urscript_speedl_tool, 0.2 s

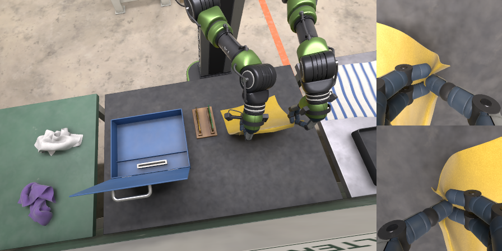R 159 703 231, 2 100 -8, 4 8 100, 0, tips 0 6 140, 12 15 144, -12 16 145. L 349 702 262, 1 100 -8, 37 -8 -93, 0, tips 0 -6 139, 12 -17 144, -12 -17 144. Base. Camera 835, -7 93 35, 100 7 0

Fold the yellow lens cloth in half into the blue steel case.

speedl(in_tool([-0.066, -0.036, -0.225, 0.21, -0.05, 0.02]), a=5) # right
rq_move(255) # right
set_thumb([0.000, 0.000, 0.000]) # right
set_index([0.000, 0.000, 0.000]) # right
set_middle([0.000, 0.000, 0.000]) # right
speedl(in_tool([0.040, 0.065, -0.224, -0.25, -0.03, 0.04]), a=5) # left
rq_move(255) # left
set_thumb([0.000, 0.000, 0.000]) # left
set_index([0.000, 0.000, 0.000]) # left
set_middle([0.000, 0.000, 0.000]) # left
set_base([0.000, 0.000, 0.00])
